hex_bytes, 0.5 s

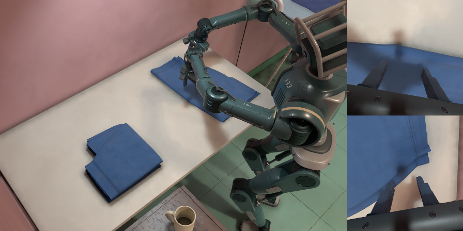R 140 1184 1420, -18 97 19, -65 -26 71, 46. L 120 1203 1186, -1 100 -1, -67 0 74, 69. Base. Camera 2107, 2 77 64, 100 -3 0

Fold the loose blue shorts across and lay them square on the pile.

72C4736FC9787E67FA5DC8008008008008008005FB800800800
